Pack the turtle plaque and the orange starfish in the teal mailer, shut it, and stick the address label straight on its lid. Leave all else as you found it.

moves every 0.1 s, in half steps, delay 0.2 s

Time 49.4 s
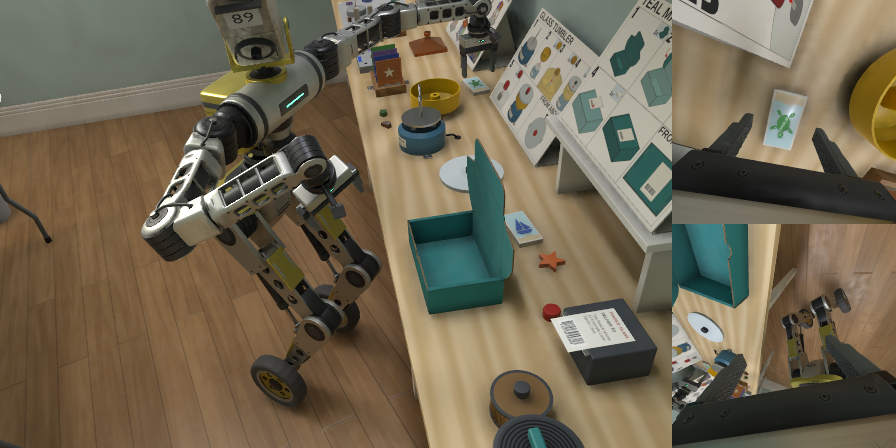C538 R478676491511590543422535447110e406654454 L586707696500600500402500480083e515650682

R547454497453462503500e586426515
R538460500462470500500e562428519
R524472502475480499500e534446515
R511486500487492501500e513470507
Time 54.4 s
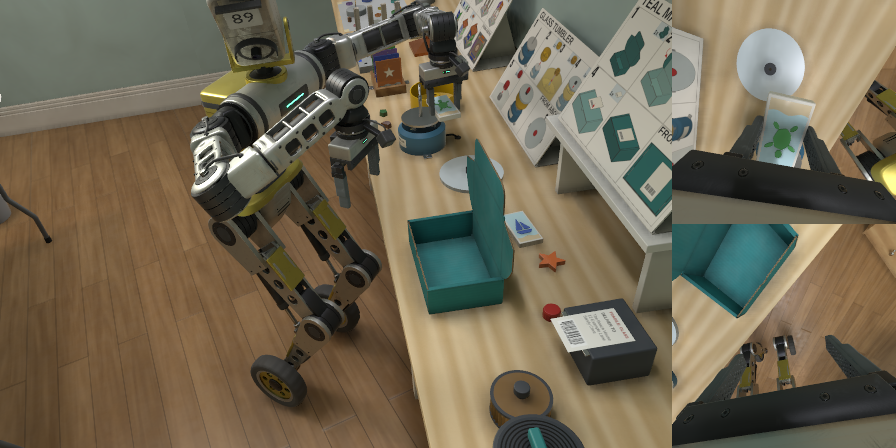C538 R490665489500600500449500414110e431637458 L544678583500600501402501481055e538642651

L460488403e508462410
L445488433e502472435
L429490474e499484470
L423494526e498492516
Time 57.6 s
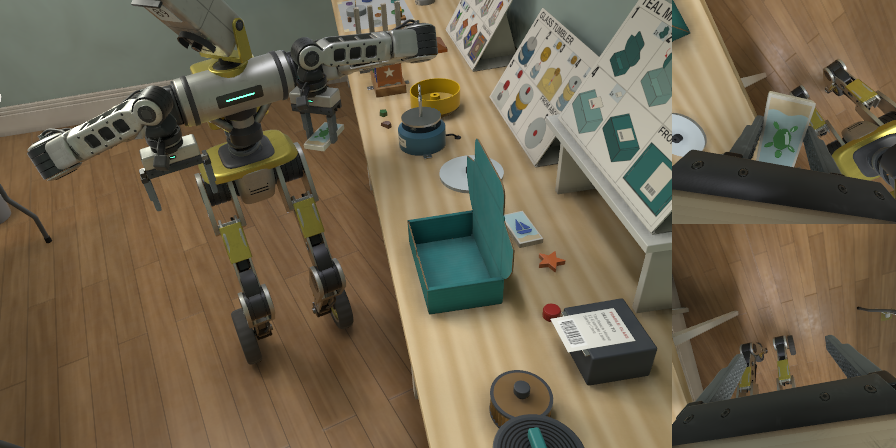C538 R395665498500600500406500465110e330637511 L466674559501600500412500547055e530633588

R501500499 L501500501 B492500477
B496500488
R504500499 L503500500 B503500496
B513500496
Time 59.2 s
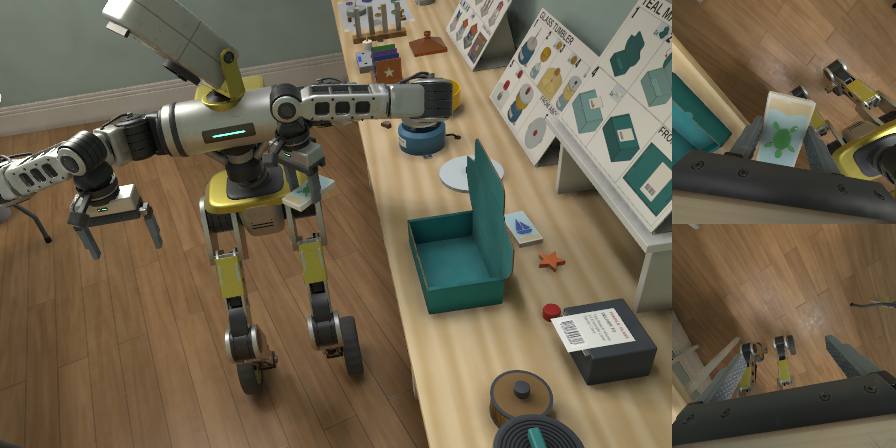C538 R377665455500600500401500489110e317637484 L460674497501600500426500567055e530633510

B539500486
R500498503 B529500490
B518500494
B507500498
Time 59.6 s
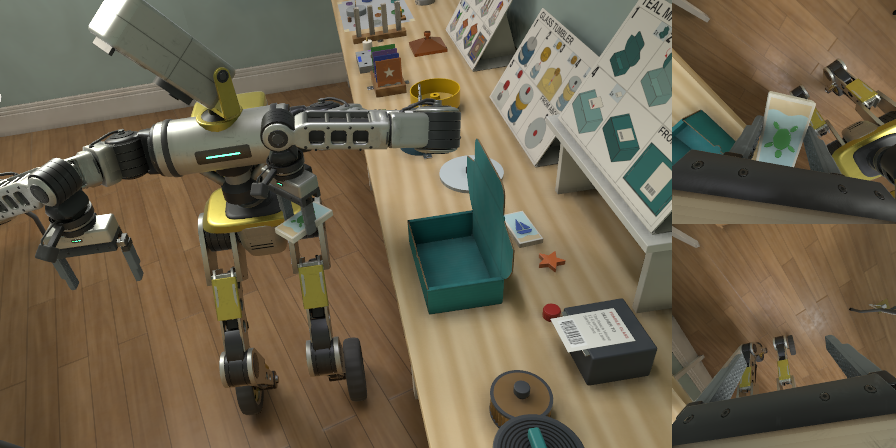C538 R373665436500600500400500494110e315637468 L459674474501600500429500571055e529633483

B502500507
B503500519
B507500532
R503502497 L501500499 B510500543
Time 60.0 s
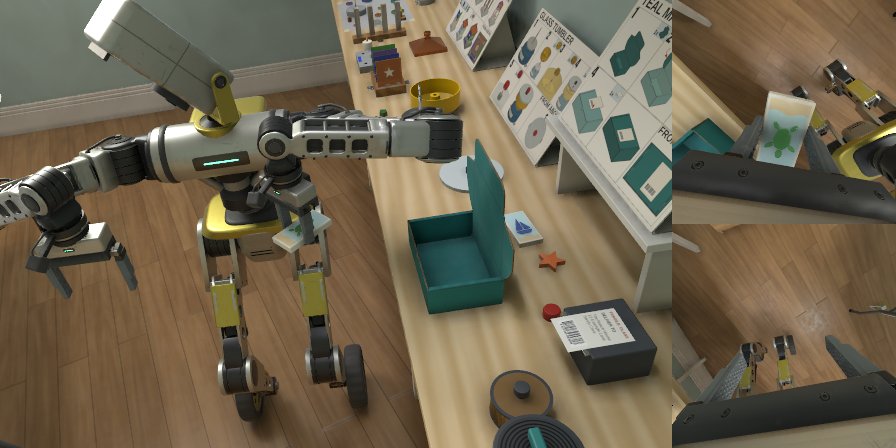C538 R373665432500600500400500494110e315637463 L459674469501600500429500571055e529633478

B512500553
L501500501 B513501562
R501500499 B515501569
B516501574
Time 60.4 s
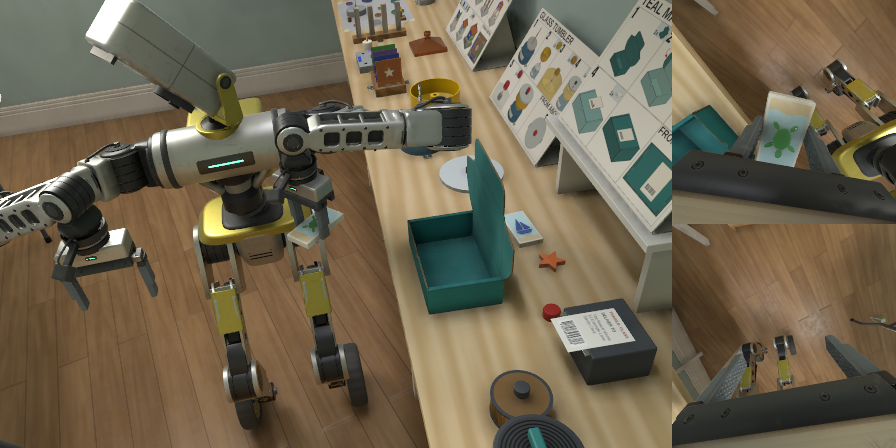C538 R387665424500600500402500482110e324637448 L467674471501600500421500562055e535633488

B517501578
B516501579
B516501577
B515501573
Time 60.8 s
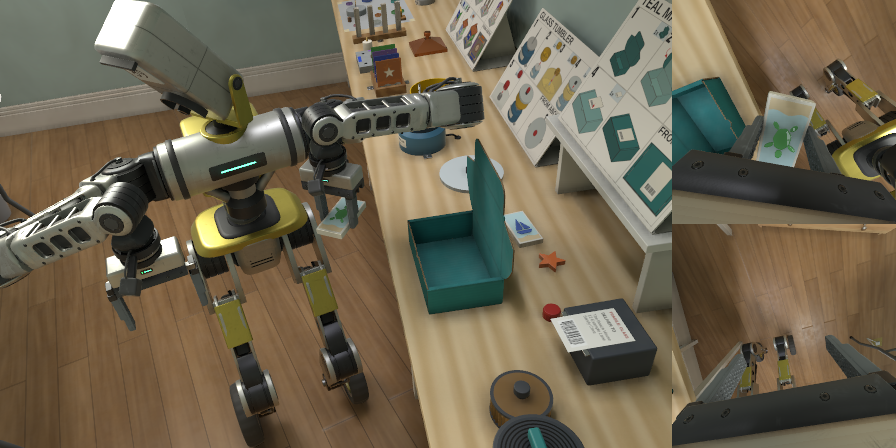C538 R412665413500600500408500462110e346637423 L480674477500600500410500544055e544633508

B515501568
B513501561
B511501552
B508501542
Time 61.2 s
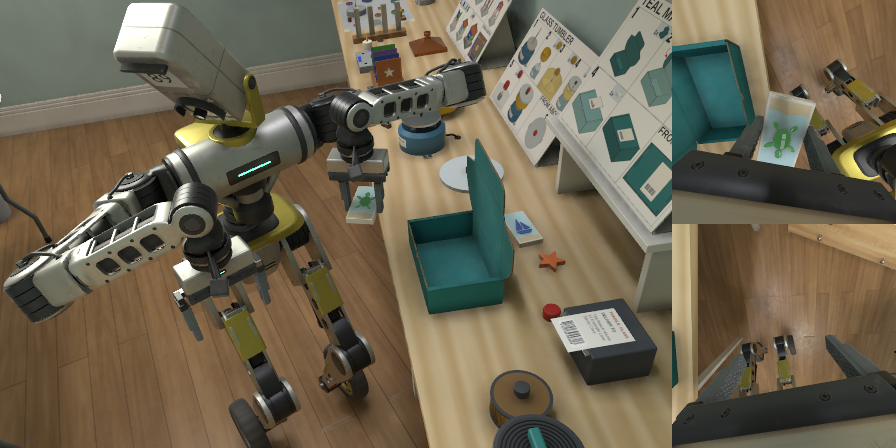C538 R440665408500600500418500442110e373637404 L493674485500600500403500523055e547633530

B506500530
R497500500 B504500517
L499500499
hold
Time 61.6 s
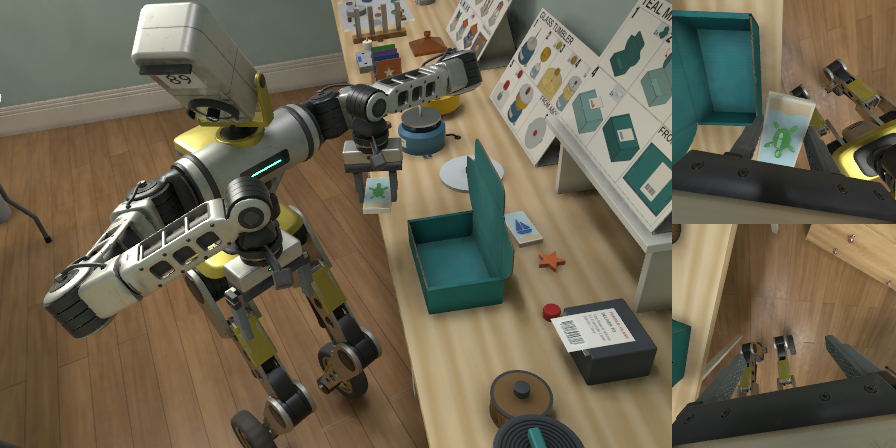C538 R457665409500600500426500432110e391637396 L499674492500600500401500510055e547633543

hold
hold
hold
L507504502500508500500
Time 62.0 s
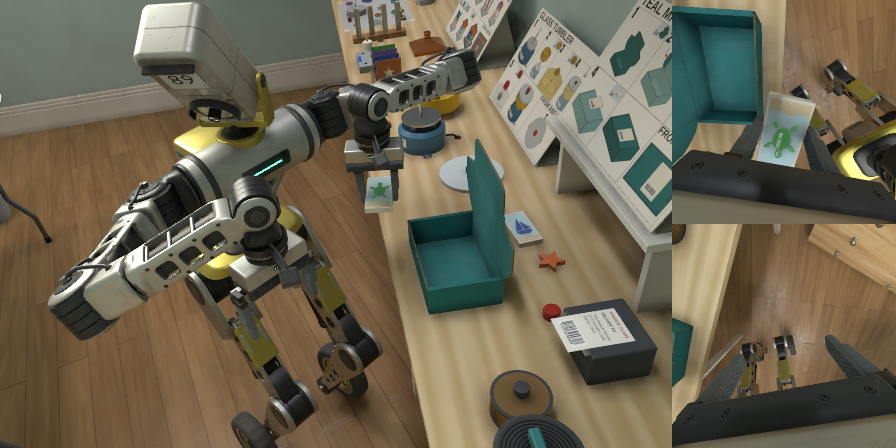C538 R458665409500600500427500432110e392637395 L499674492500600500400500509055e547633543

L514510500500518500500
L523516501500528500500
L528518501500534500500
L530518499500536500500
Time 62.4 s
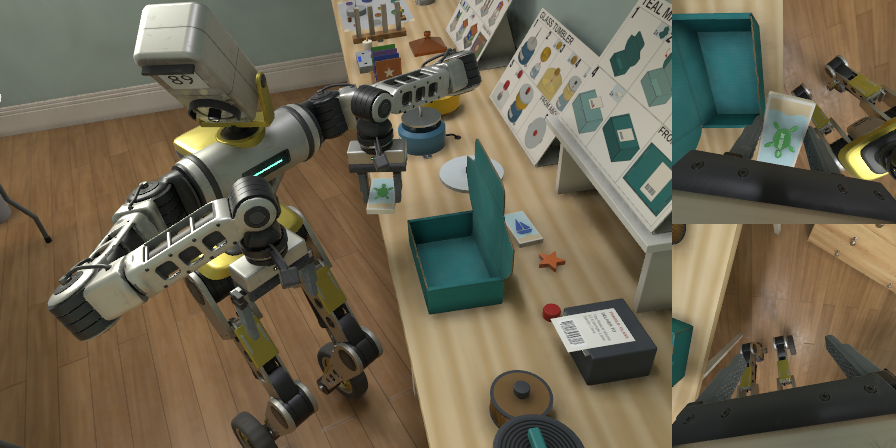C538 R458665409500600500427500432110e392637395 L501676492500600500402500518055e548635545

L528520501500536500500
L528520501500538500500
L530520502500538500500
L531518501499536499500
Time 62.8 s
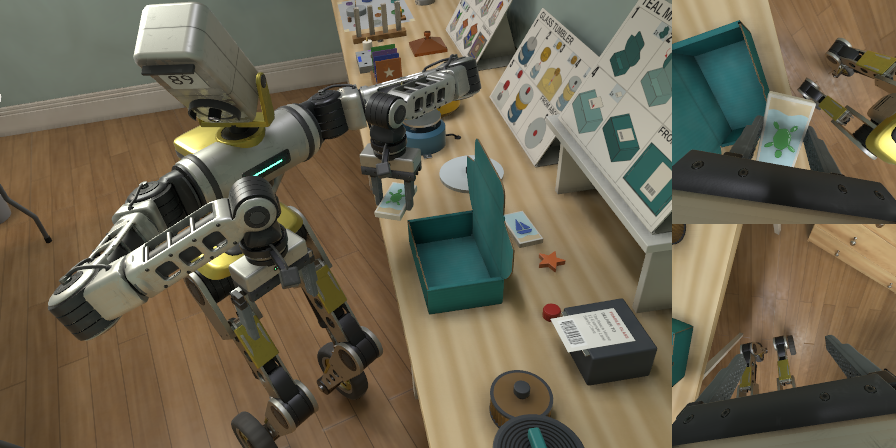C538 R458665408500600500427500432110e392637395 L507680492500600500410500543055e549640549

L528520501499536499500
L528520501500538500500
L530520499500538500500
L530518499500536500500
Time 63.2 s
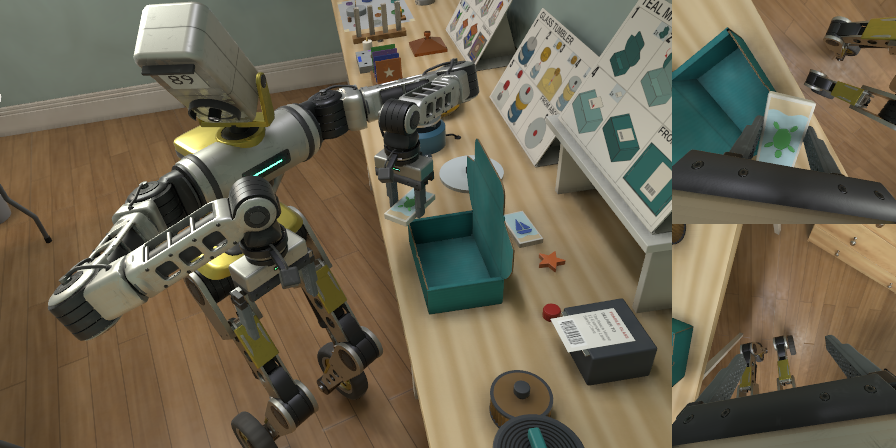C538 R458665409500600500427500432110e392637395 L514684492500600500425500566055e549644553

L528520501501536499500
L528520501501536499500
L528520501500538500500e497504517
L530518502500538500500
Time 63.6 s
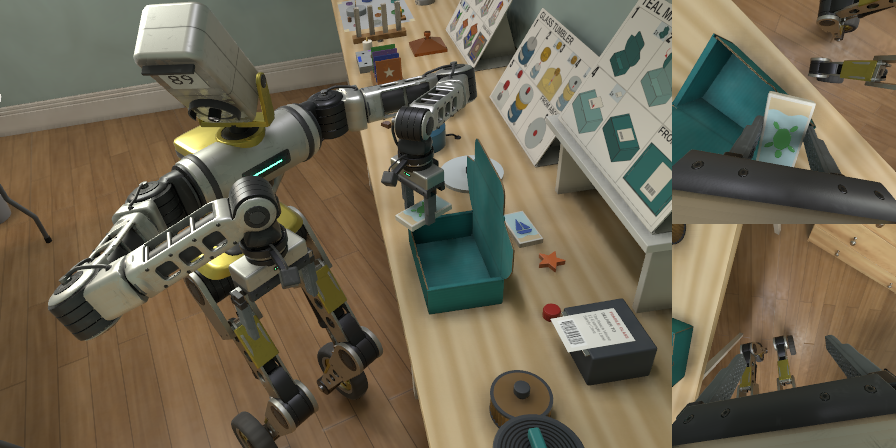C538 R458665409500600500427500432110e392637395 L520689492500600500446500584055e548647557

L530518502500536500500
L528520501500536500500
L528520501500536500500
L524516499500530500500
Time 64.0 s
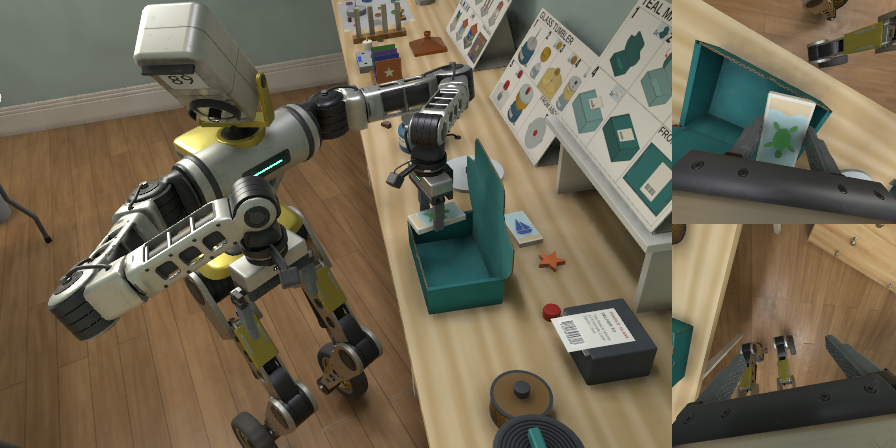C538 R458665409500600500427500432110e392637395 L526693492500600500470500596055e548649560

L518512499500524500500
L510506499499514499500
L503502500
hold
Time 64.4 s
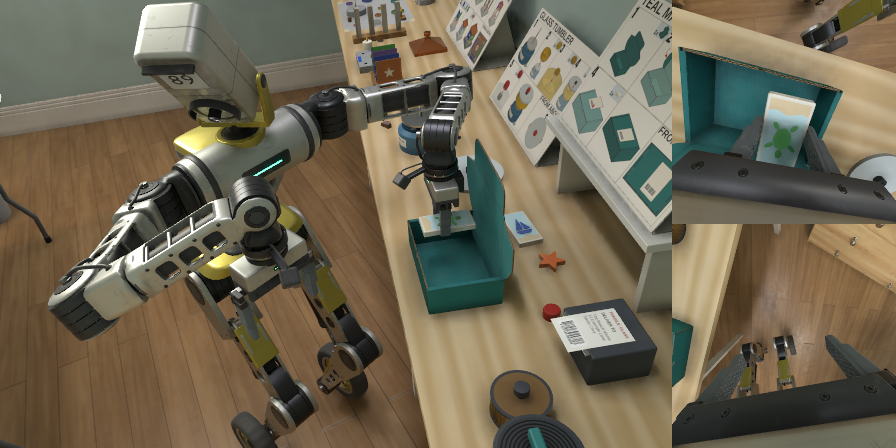C538 R458665409500600500427500432110e392637395 L531696492500600500491500600055e547650562

hold
L504528502
L508558503
L514582503501500501500
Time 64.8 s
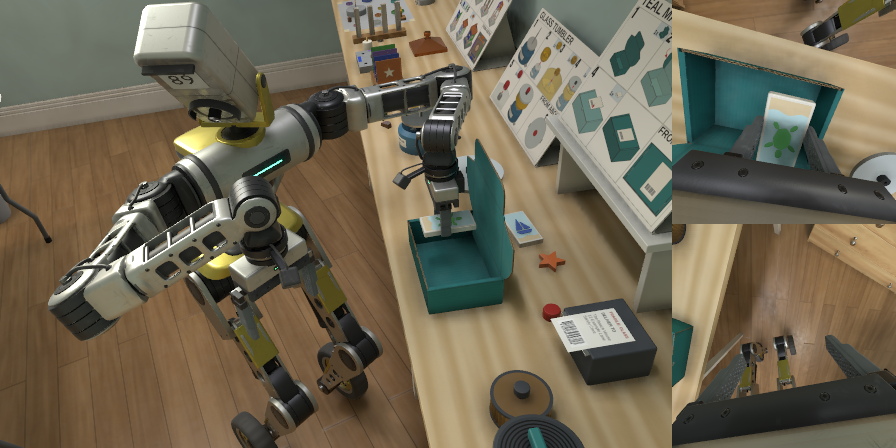C538 R458665409500600500427500432110e392637395 L531697492501600499491501600055e547651562

L517590503
L513578502
L510556502
L506528500
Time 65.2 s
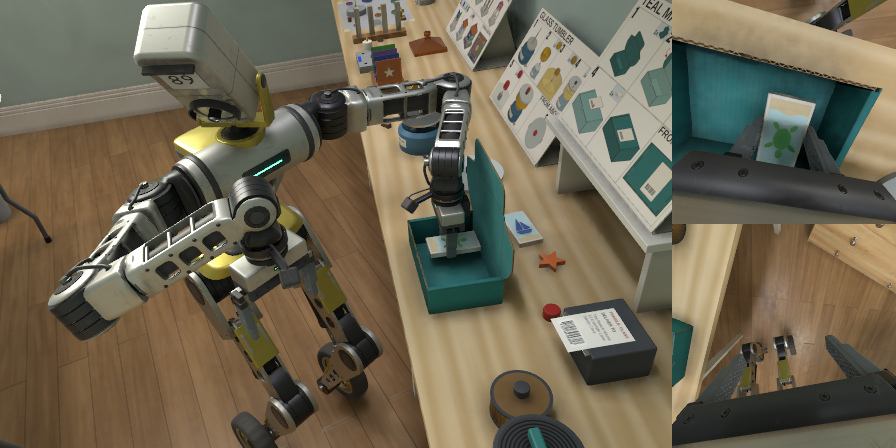C538 R458665409500600500427500432110e392637395 L534714493500600501491499600055e547656563

L501508499500500500517
hold
L499500501
hold
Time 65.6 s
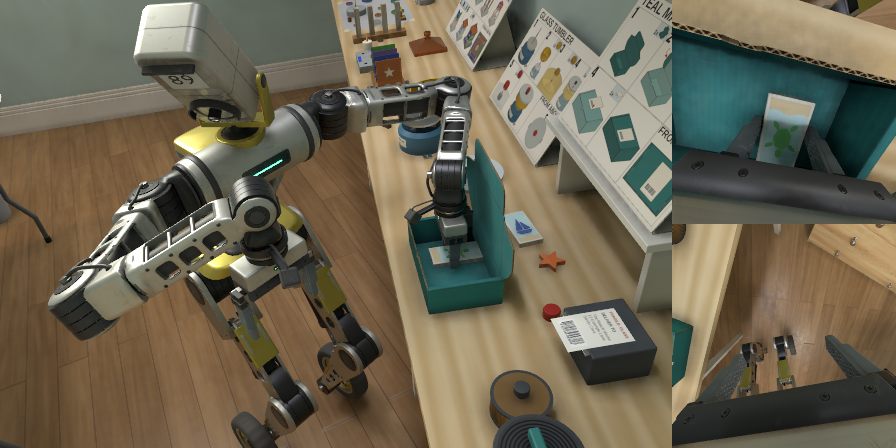C538 R458665409500600500427500432110e392637395 L535719493500600500491499600072e546658564

L500496500
L496472498
L490442498e503476500
L487414501500498500500
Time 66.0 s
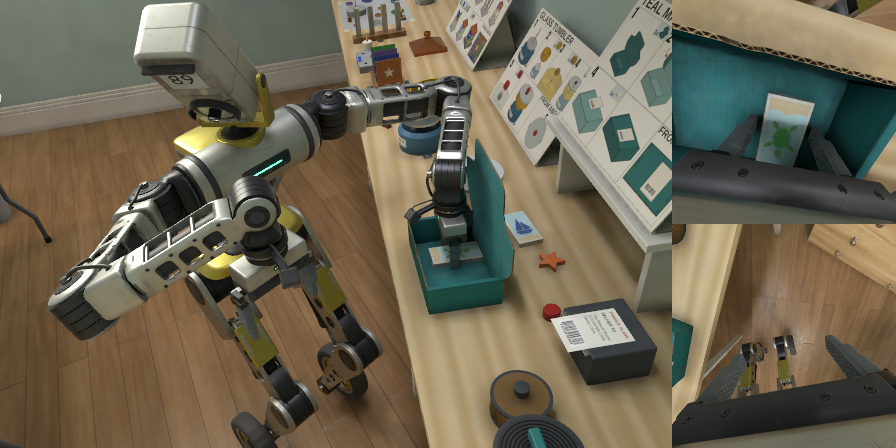C538 R458665409500600500427500432110e392637395 L535719493500600501491499600072e546658564

L486400508500496500500
L491404531499488501500
L496418559497478503500
L503440585497470503500
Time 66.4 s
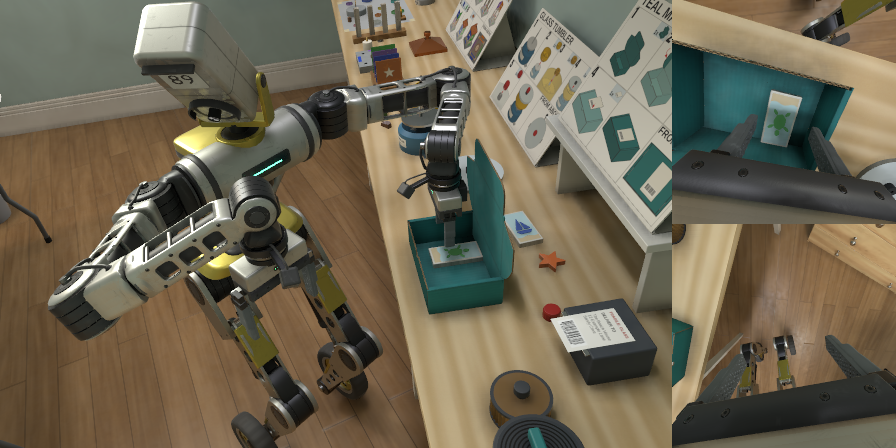C538 R458665408500600500427500432110e392637395 L532700494500600500489500599072e547653564

L509458599497466503500
L511466605497462503500
L513466606497462503500
L513468606497462503500
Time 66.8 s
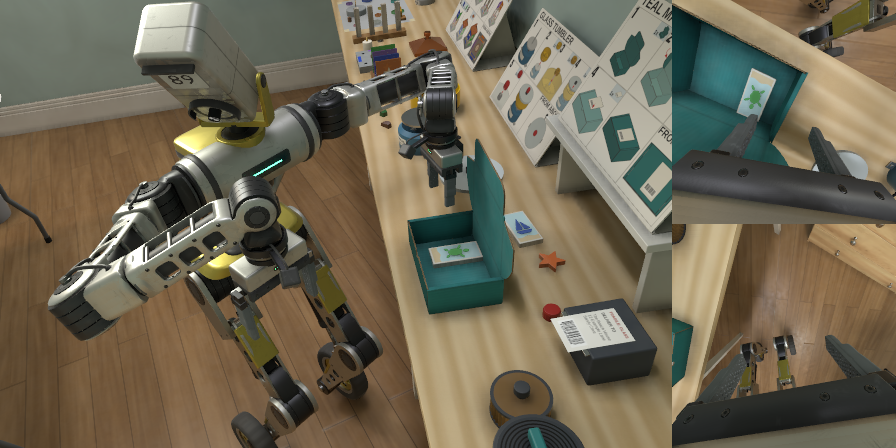C538 R458665409500600500427500432110e392637395 L533688512498600497467503594072e540649582

L514470605497462503500e413510585
L529472591497462503500e426512559
L548478573496462504500e450508534
L575488547496462504500e483502511
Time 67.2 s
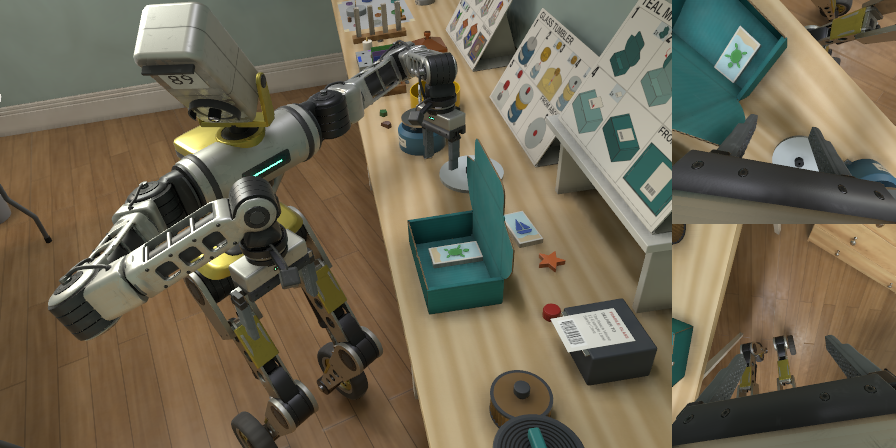C538 R458665409500600500427500432110e392637395 L536681535498600493442505581072e522649603

L597496527497462503503
L610500514499462501500
L610502506497462503500
L601506490496462501500
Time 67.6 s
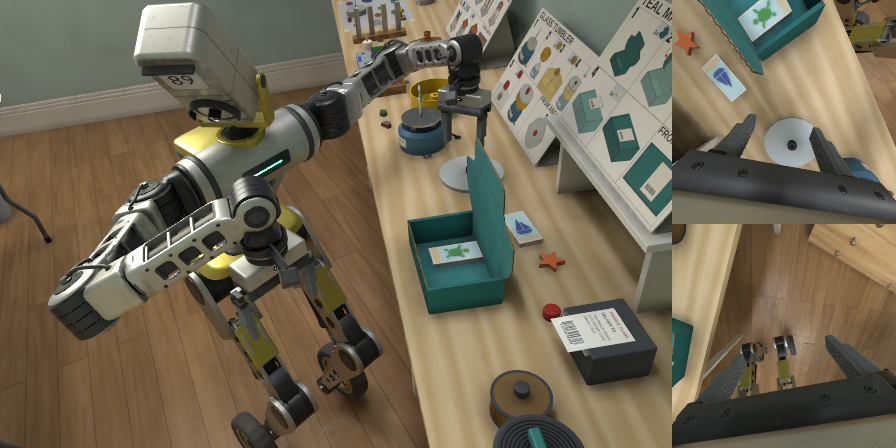C538 R458665409500600500427500432110e392637395 L553679544497599489422505562075e517650606

L587510467497462500500
L563516435497462500500
L542520408496460501500
L528524393496462501500
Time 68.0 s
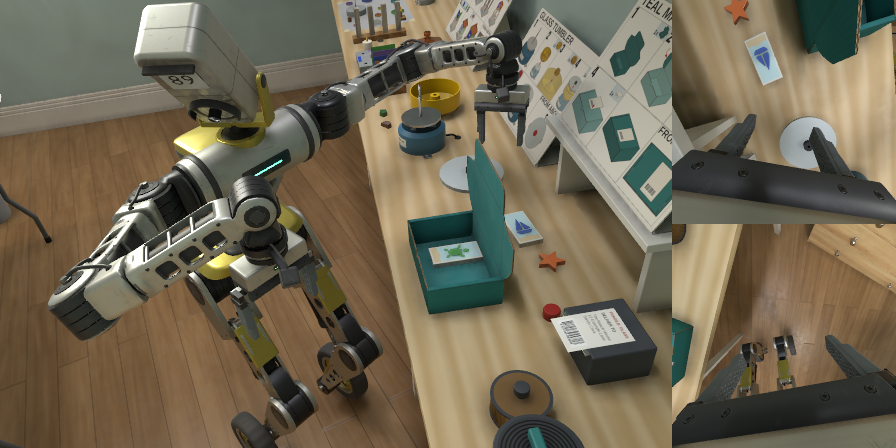C538 R458665409500600500427500432110e392637395 L573680540499599486408504538075e526649599

L526526390496462501500
L523528390496462501500
Re500500500 L521526389496462501500e543498426
L520526390496462501500
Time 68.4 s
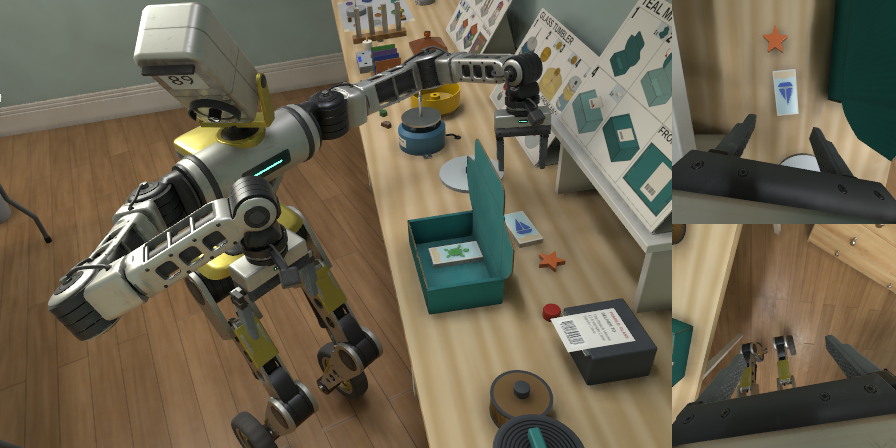C538 R458665409500600500427500432110e392637395 L579685518501599483401503510075e537649586

L523524390496462501500
L521528392494464503500
L520530396494466503500
L515542425497474500500
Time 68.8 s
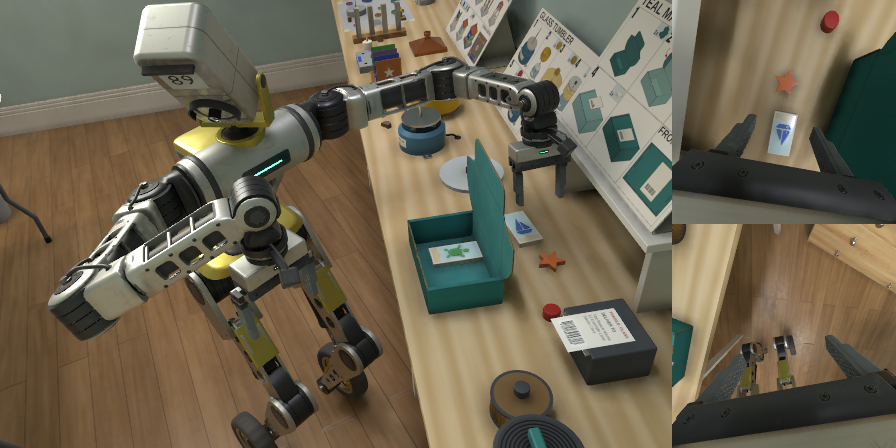C538 R458665409500600500427500432110e393637395 L583691495504598482402501482075e545649569

L510550458499486499500
L505534485499494499500
L502512496
hold
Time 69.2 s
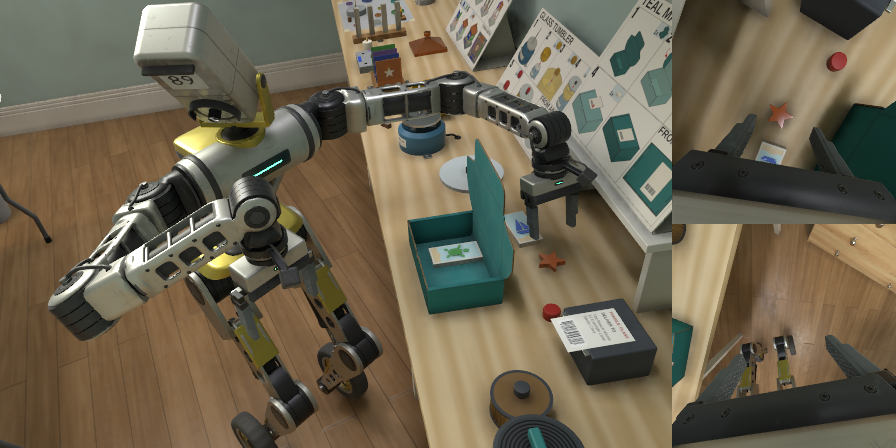C538 R458665409500600500427500432110e392637395 L586699481507598481406500467075e549652555

hold
L499524501
L499548501500498500500
L499570501500496500500
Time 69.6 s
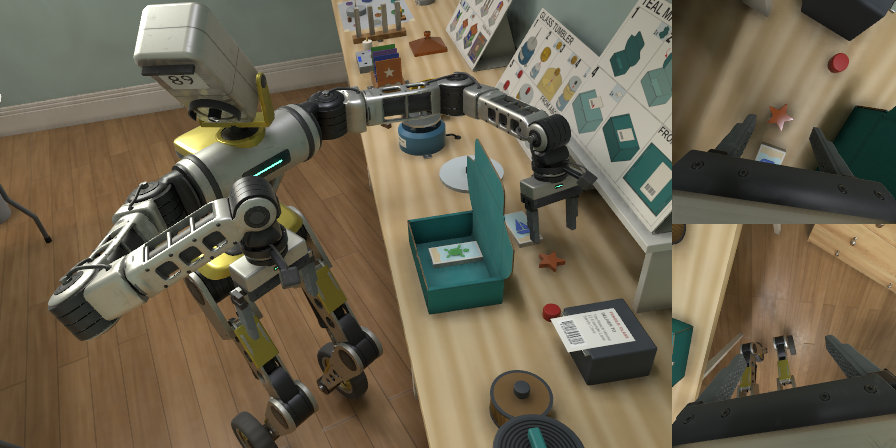C538 R458665409500600500427500432110e392637395 L586700481507598480406500466075e549653555

L499576501499496501500
L499568501
L501550501500498500500
L500526500
